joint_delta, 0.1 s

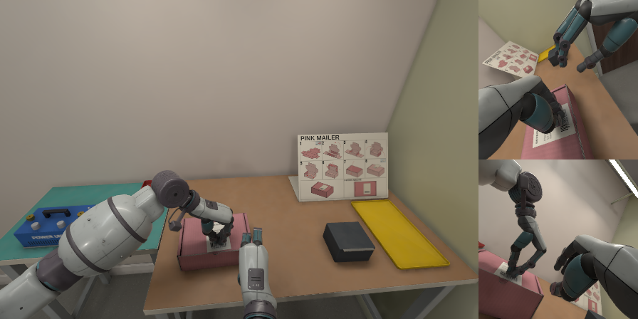R joints 22 20 -49 129 124 56 -121, 564 43 156, 79 7 -61, 61 6 79, 30, tips 21 33 153, 30 83 155, 6 83 154. L joints 50 43 -34 112 67 -74 -21, 628 153 98, 0 1 -100, -45 89 1, 0, tips 20 -51 152, 30 -63 154, 6 -62 153. Torso joints 497. Base. Head 9 32. Camera 191 15 686, 84 14 -53, 16 -99 0

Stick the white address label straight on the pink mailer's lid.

R500500500501500500499501t500500500i500500500m500500500 L504503503507505495505500t503486495i499510496m500502499 B500500500
